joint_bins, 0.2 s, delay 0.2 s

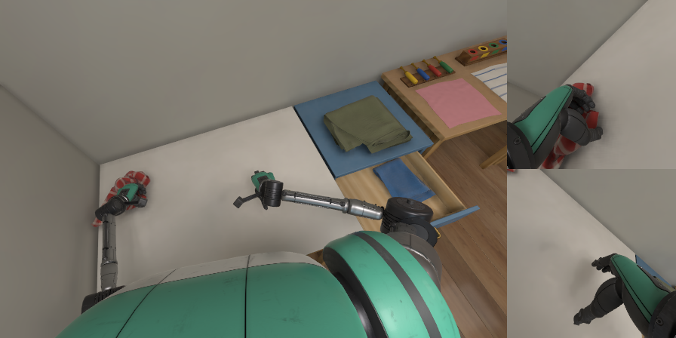R joints 29 47 -60 116 14 -70 64, 424 -133 900, 0 1 -100, 100 1 0, 96, tips 15 -12 123, 21 106 124, 4 106 125, -12 107 122, -28 104 103. L joints 30 22 -9 53 38 -40 -21, 609 337 820, 10 -1 -99, -99 14 -10, 42, tips 15 -18 124, 21 -75 125, 4 -76 125, -13 -76 122, -28 -77 109. Torso joints 382. Base. Camera 45 -63 1714, 51 -8 -86, -30 -95 -9

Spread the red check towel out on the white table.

128 128 128 128 128 128 128 255 128 128 128 128 128 128 128 128 128 128 128 128 128 128 128 128 129 128 127 130 128 126 92 128 124 128 128 132 128 128 132 128 128 133 128 128 132 128 128 128 128 128
